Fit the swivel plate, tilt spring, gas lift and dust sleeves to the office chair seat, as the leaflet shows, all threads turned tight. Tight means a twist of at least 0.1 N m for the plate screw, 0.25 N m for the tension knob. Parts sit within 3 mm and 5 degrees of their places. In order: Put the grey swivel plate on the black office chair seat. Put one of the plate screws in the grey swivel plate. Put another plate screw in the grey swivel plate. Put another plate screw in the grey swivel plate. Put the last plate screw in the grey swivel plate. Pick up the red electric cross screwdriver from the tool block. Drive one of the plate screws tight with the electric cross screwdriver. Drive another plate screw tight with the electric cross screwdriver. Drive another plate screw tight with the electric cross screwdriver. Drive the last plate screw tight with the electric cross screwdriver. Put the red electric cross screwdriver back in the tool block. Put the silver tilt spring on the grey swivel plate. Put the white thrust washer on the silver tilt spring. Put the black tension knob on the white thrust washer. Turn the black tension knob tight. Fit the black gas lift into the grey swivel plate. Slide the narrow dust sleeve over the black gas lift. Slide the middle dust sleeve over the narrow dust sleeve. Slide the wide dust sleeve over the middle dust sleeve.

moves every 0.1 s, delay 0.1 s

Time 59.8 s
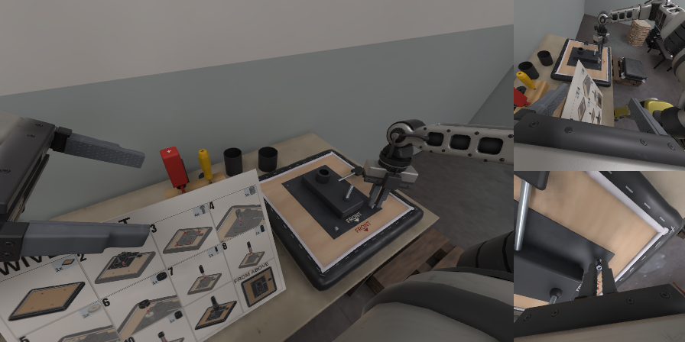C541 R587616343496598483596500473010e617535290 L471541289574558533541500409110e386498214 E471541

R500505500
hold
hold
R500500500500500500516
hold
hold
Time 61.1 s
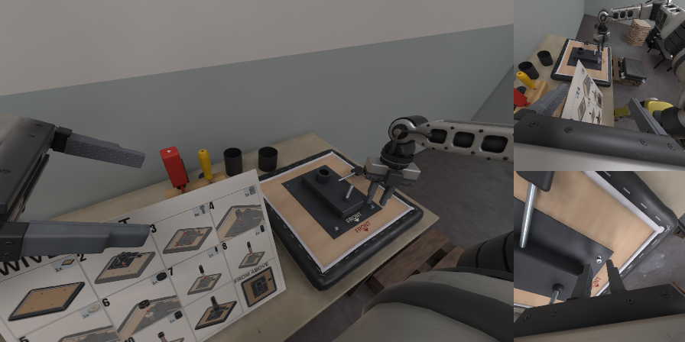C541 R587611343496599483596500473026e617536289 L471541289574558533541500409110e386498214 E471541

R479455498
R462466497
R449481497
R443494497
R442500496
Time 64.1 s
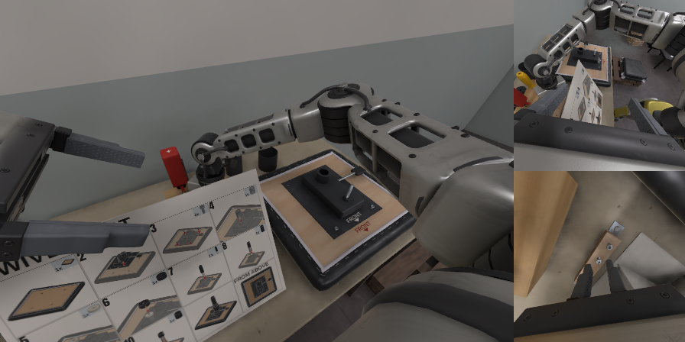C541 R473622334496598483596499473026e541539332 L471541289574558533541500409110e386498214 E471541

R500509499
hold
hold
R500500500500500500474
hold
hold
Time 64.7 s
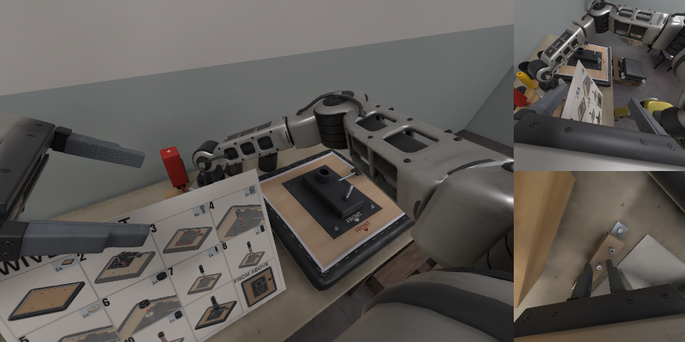C541 R472625334496598483596499473024e540542332 L471541289574558533541500409110e386498214 E471541

hold
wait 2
R500493500
R501484500
R506474503
R514469508e518481503
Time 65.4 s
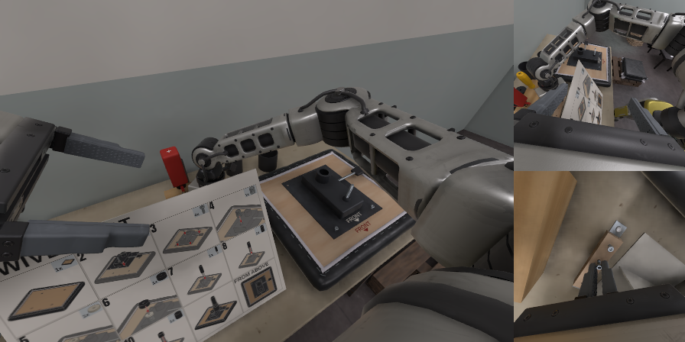C541 R473622334496598483596500473010e541540332 L471541289574558533541500409110e386498214 E471541

R528477517e529482502
R541488524
R547494528
R547494528500500500500
R546493528
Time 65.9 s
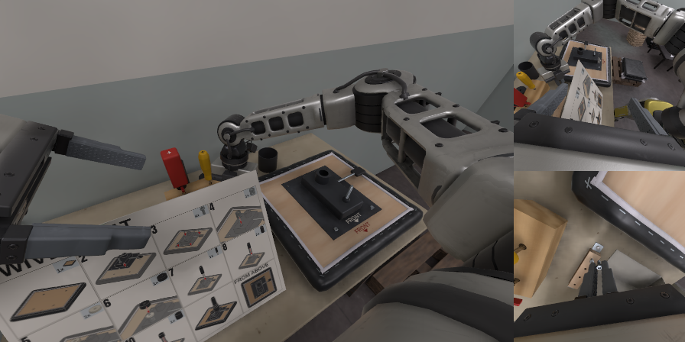C541 R490612344495598483596500473010e557534332 L471542289574558533541500409110e386498214 E471541

R547493528
R547494528
R546494527
R544494526
R540495523
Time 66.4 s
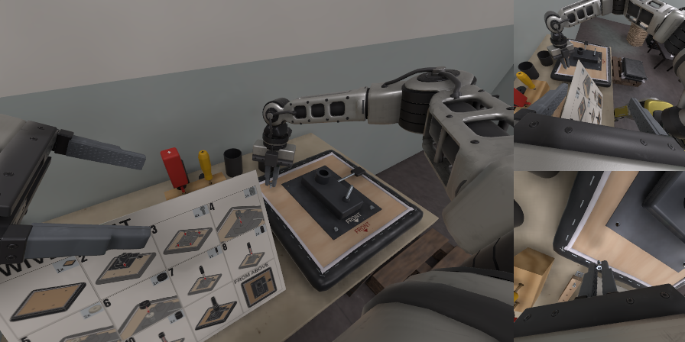C541 R515609359495598483596500473010e574533328 L471542289574558533541500409110e386498214 E471541

R527504516
R513511508
R504509503
hold
hold
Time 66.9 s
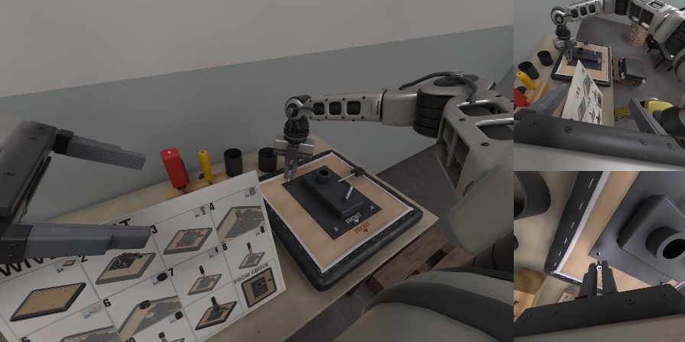C541 R528610366495598483596500473010e579534327 L471542289574558533541500409110e386498214 E471541

R499508500
R499516500
R500516500
R500512500
R500510500
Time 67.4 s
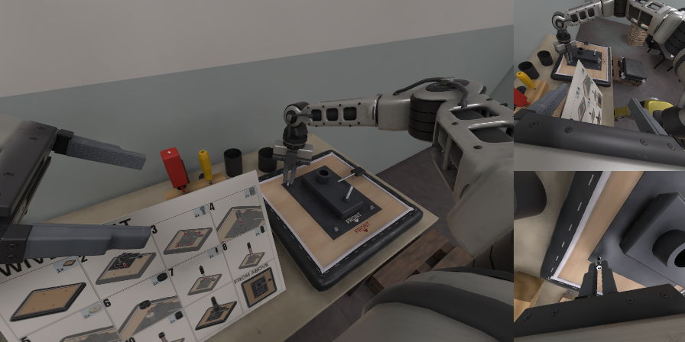C541 R528615366496598483596500473010e578536327 L471542289574558533541500409110e386498214 E471541

R500509500
R500505500
hold
hold
R500501500500500500516
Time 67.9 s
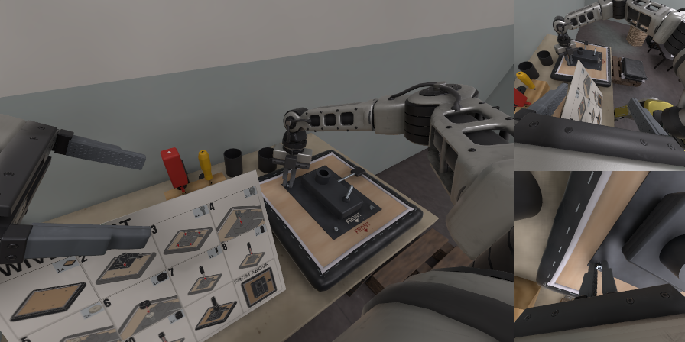C541 R528619367496599483596500473010e577538327 L471542289574558533541500409110e386498214 E471541

hold
hold
R500500500
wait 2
R500494500
R499487499e501491501
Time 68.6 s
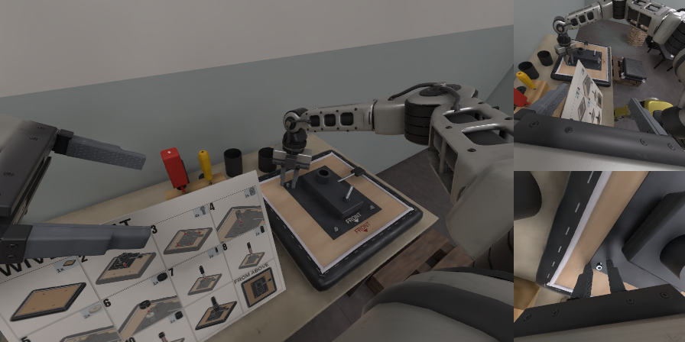C541 R528619366496599483596500473026e577538327 L471542289574558533541500409110e386498214 E471541

R494478497500503500500
R486473493500505500500
R473484484500506500500
R461499477500507500500
R455506474500506500500
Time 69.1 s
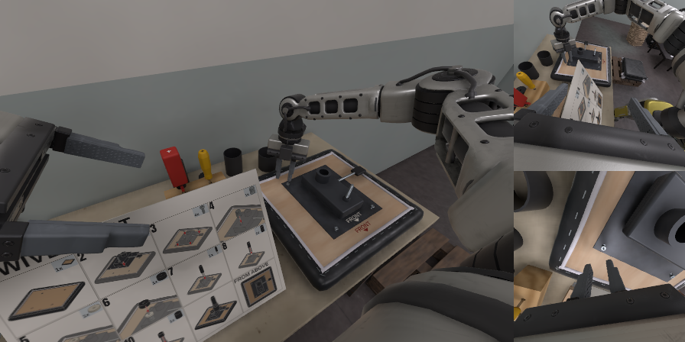C541 R521609363494599484594500467026e577532328 L471541289574558533541500409110e386498214 E471541

R454507473500506500500
R455506473500507500500
R455506474500506500500
R456506474500506501500e468501506
R459506476499506501500
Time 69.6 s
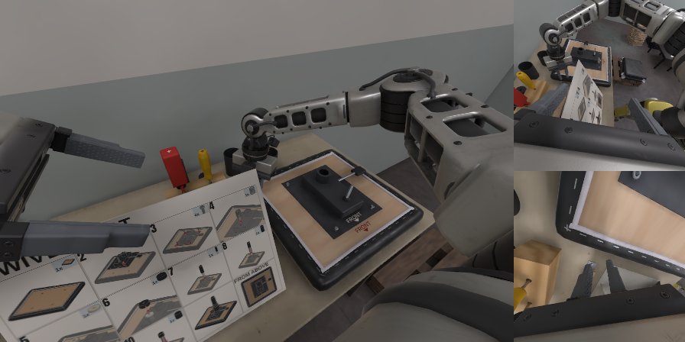C541 R496612348493599485590500455026e563534331 L471541289574558533541500409110e386498214 E471541

R468504481500505500500
R478503487500503500500
R489501493
hold
R500500500
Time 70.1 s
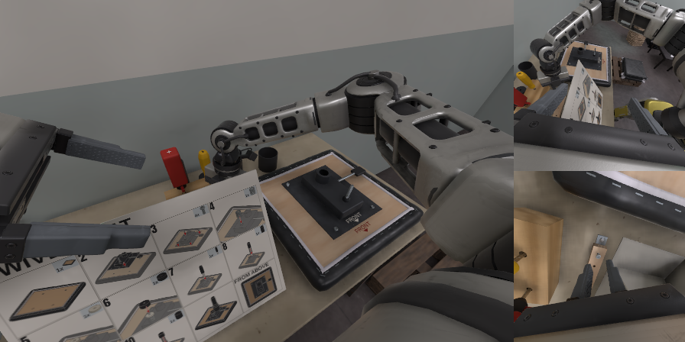C541 R481615339492599485586500449026e552535333 L471542289574558533541500409110e386498214 E471541

hold
R500503500
R499515499
R498526498
R498526498
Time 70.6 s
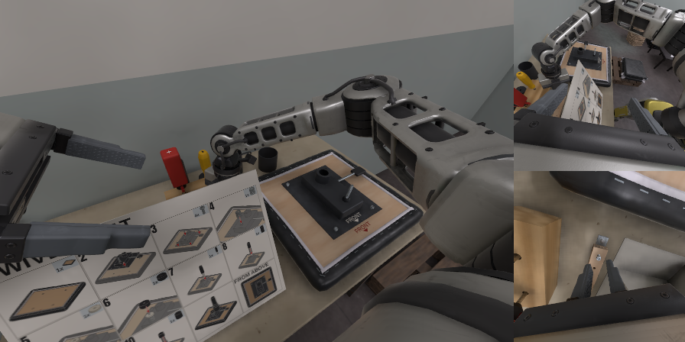C541 R481619339492599485586500449026e551536333 L471542289574558533541500409110e386498214 E471541

R498518498
R499509499
hold
hold
R500500500500501500474
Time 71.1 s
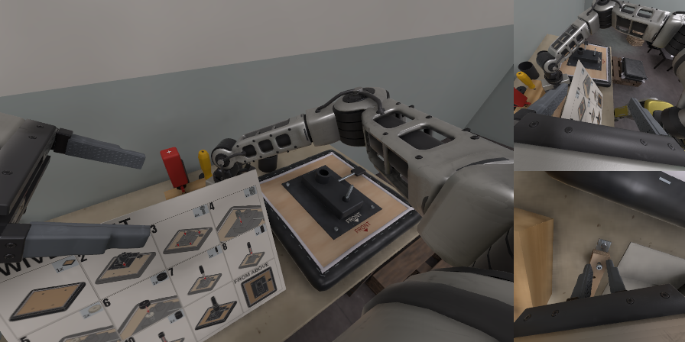C541 R480626338492599485586500449026e549541332 L471542289574558533541500409110e386498214 E471541

hold
hold
hold
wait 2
R500492500
R503485501
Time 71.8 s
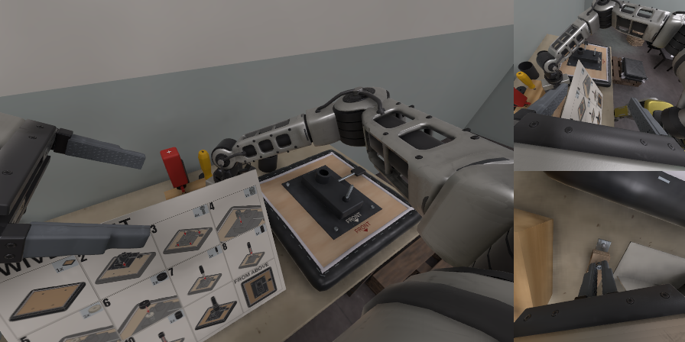C541 R480626338492599485586500448010e549541332 L471542289574558533541500409110e386498214 E471541

R517482510
R533482519
R542480525
R545479526
R546478527e536487493
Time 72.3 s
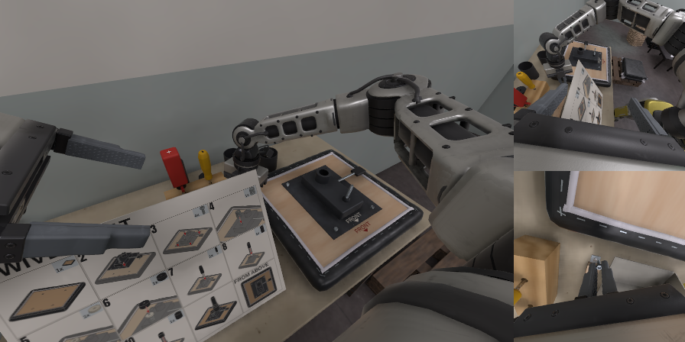C541 R495615347491598485586500448010e561536332 L471542289574558533541500409110e386498214 E471541

R547480527e532488491
R548483528
R548486528
R549489529
R549493529
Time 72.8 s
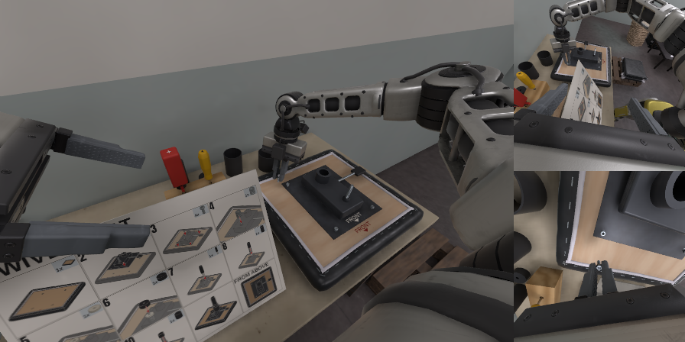C541 R521605362491598485586500448010e579531327 L471542289574558533541500409110e386498214 E471541

R549497529
R550501529
R550504529
R549505529
R547505528
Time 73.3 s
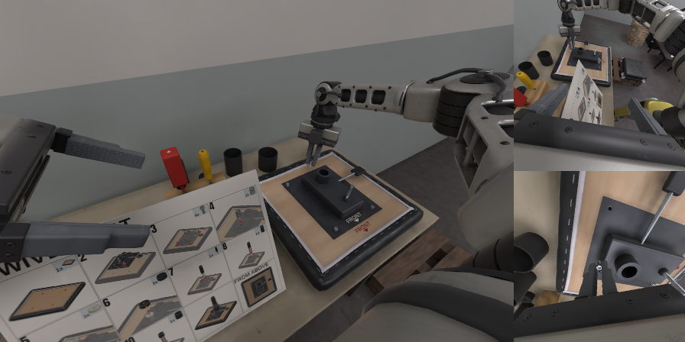C541 R549605378491598485586500448010e585533324 L471542289574558533541500409110e386498214 E471541

R543506525
R529511517
R514515509
R504511504
hold
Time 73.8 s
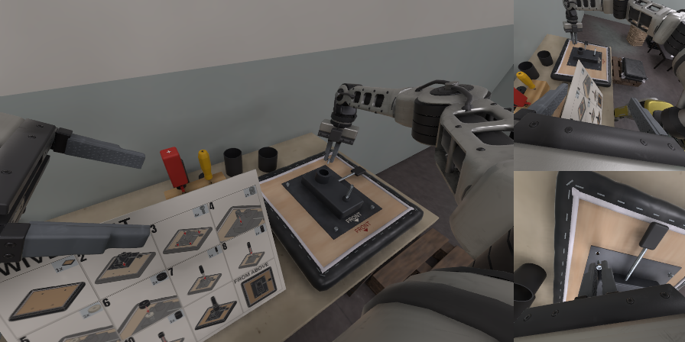C541 R566610387491598485586500448010e580538326 L471542289574558533541500409110e386498214 E471541

hold
hold
R499508501
R499515501
R499515500
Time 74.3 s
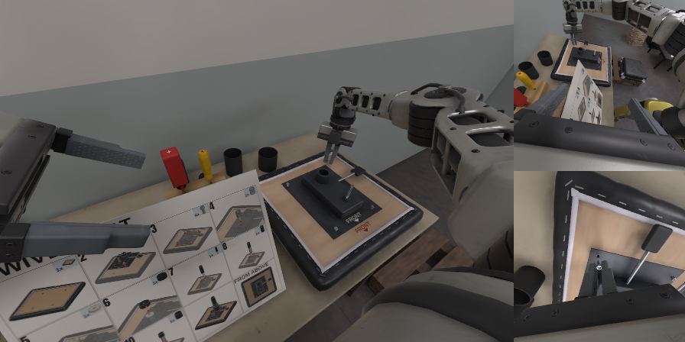C541 R565613388491598485586500448010e579539327 L471542289574558533541500409110e386498214 E471541

R500511500
R500509500
R499509500
R500506500
hold
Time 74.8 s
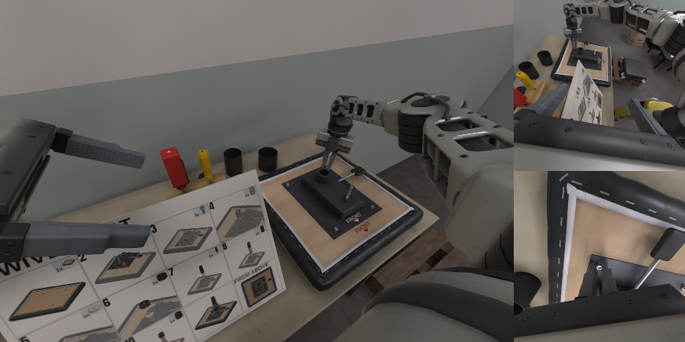C541 R565619388491599485586500448010e576542327 L471542289574558533541500409110e386498214 E471541

hold
R500500500500499500516
hold
hold
hold
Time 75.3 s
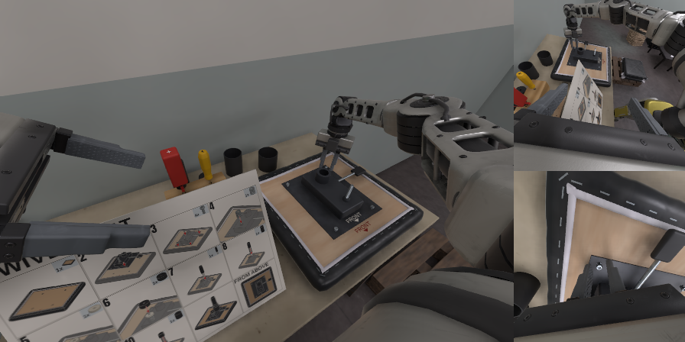C541 R565619388492599485586500449026e576543327 L471542289574558533541500409110e386498214 E471541

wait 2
R500494500
R497487499500499500538
R482480495501489501500
R464474490503477502500e512479497
R454470487504470503500e508476498
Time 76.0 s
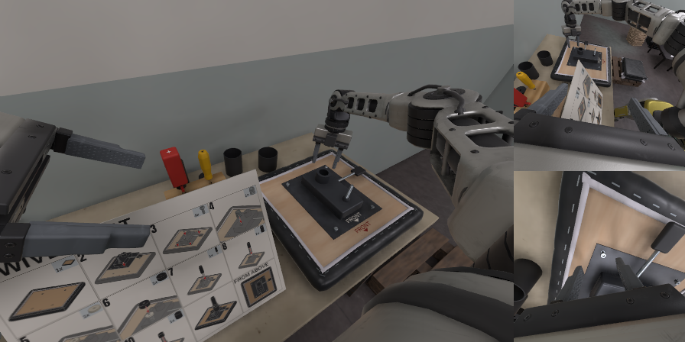C541 R559612386492599485592501460064e578539327 L471542289574558533541500409110e386498214 E471541

R451468486503469503500e501482500
R450468485503468503500e495485502
R450468485503468503500
R450468486503468503500
R449469486503468503500
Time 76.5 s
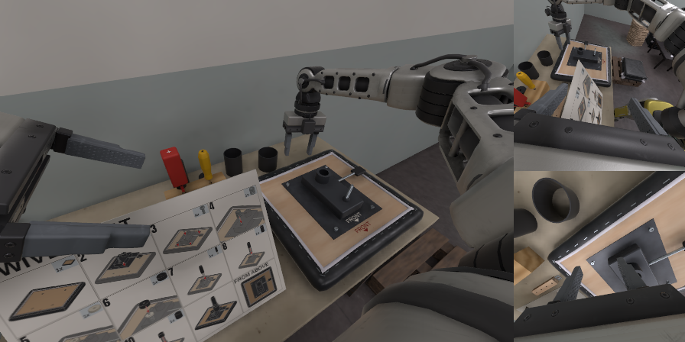C541 R532594378495599489598507519064e578529327 L471542289574558533541500409110e386498214 E471541

R447471485504468503500
R447473485504468503500
R447475485503468502500
R446477484502467502500
R445480484502467501500
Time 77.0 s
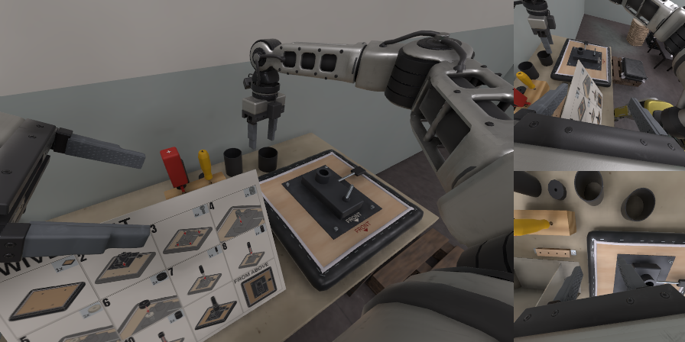C541 R503579370496600493567508573064e565523331 L471542289574558533541500409110e386498214 E471541

R444482484503468501500e454488502
R443484484503468501500
R443485484502468501500
R443487483502468500500
R443488483503468500500
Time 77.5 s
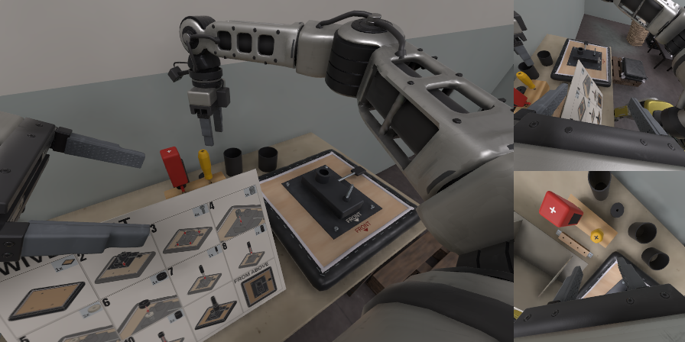C541 R472570361499600496511505599064e539518331 L471541289574558533541500409110e386498214 E471541

R443489484503467501500
R447492485502468501500
R466507490502473500500
R486521496502480500500
R497517501501489500500
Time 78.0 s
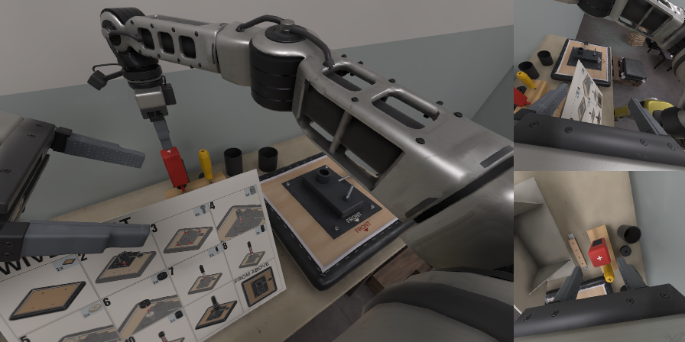C541 R447568354500600499456501590064e511519321 L471541289574558533541500409110e386498214 E471541

R500506501
hold
hold
hold
hold
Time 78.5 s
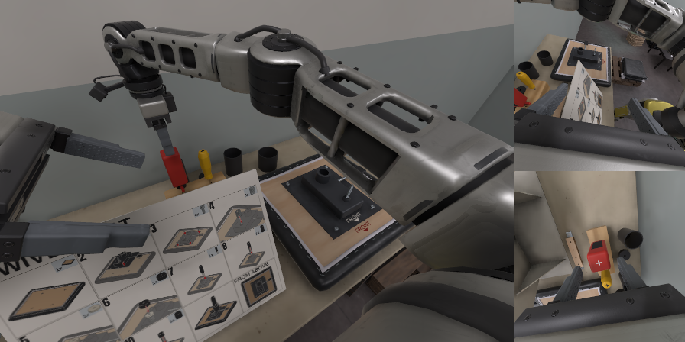C541 R447572354500600500451500587064e510521321 L471541289574558533541500409110e386498214 E471541

R500517500
R500535499
R500541500
R500537500
R500528500
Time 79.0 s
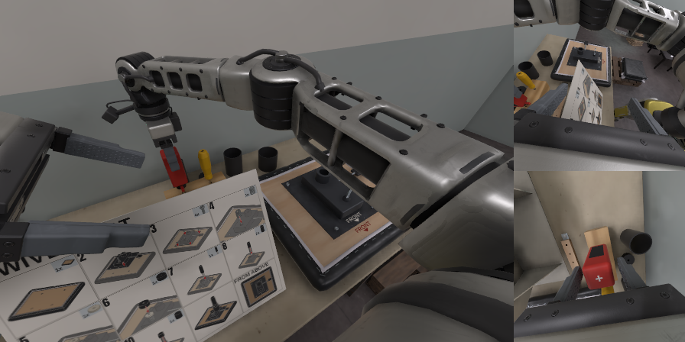C541 R447585354500600500451500587064e511527322 L471541289574558533541500409110e386498214 E471541

R500519500
R500509500
hold
hold
R500499500500500500460
R500500500500500500460
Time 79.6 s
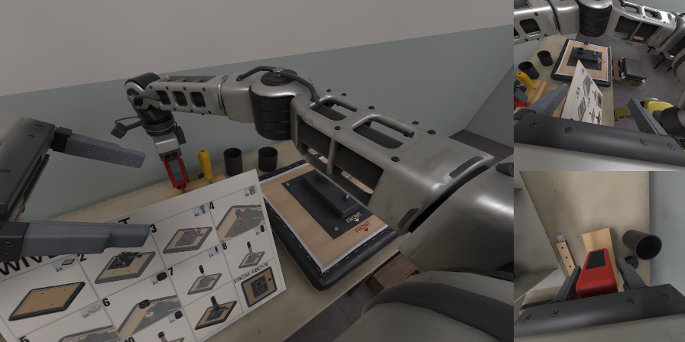C541 R447593354500600500451500587064e511531322 L471541289574558533541500409110e386498214 E471541

R500500500500500500460
R500500500500500500490
R500500500500500500490
R500500500500500500490
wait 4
R500486499
R500472499
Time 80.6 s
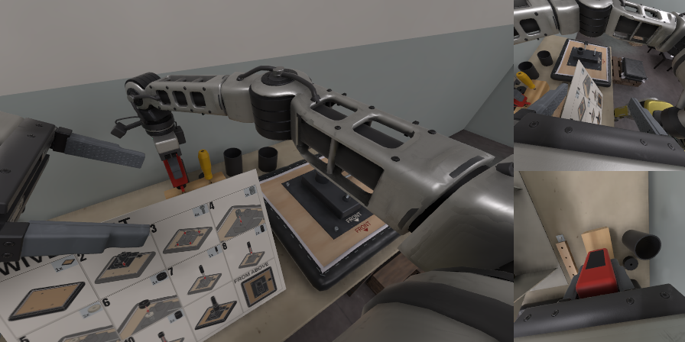C541 R447592354500600500451500587042e511531322 L471541289574558533541500409110e386498214 E471541

R500464500
R500464500
R500463500
R502461499
R512459497
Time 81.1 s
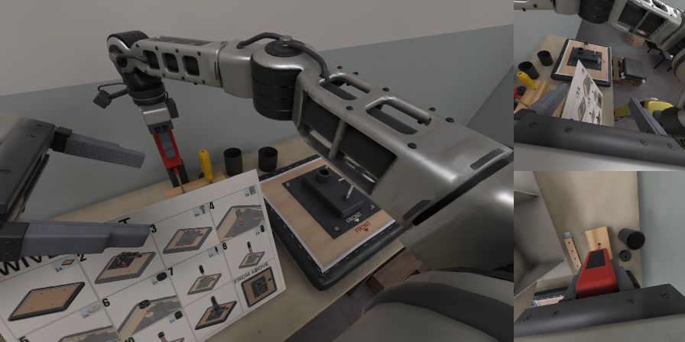C541 R447573354500600500451500587042e511522322 L471541289574558533541500409110e386498214 E471541

R524461495
R537478492
R545496489e557491518
R552505488e561496515
R557507489e563499510
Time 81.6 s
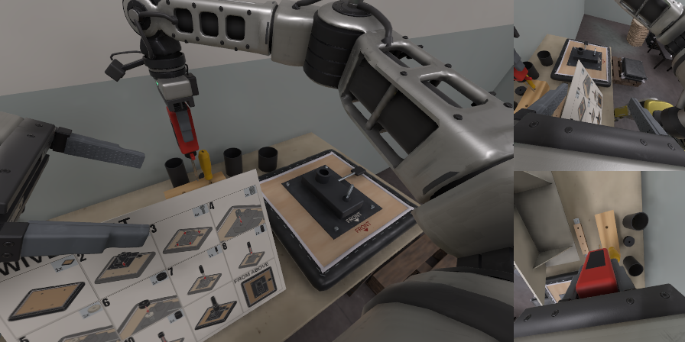C541 R464561350500600501451499587042e530513328 L471541289574558533541500409110e386498214 E471541

R559507493
R560507499
R560508508
R558508515
R556508522
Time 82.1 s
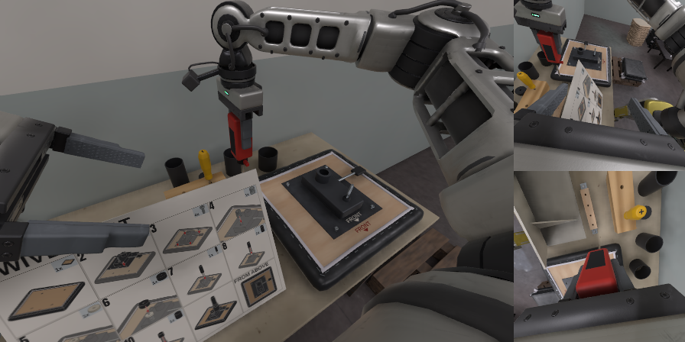C541 R497565350500600501451499587042e563515330 L471541289574558533541500409110e386498214 E471541

R554507527
R551506530
R548506530e526505489
R537509523
R521513513
